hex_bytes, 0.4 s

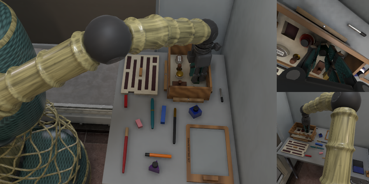R 222 1022 891, 0 100 0, 18 0 -98, 23. Camera 1074, -1 78 62, 100 1 0

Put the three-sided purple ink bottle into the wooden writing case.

7BF8745D38027FD7C7CB4
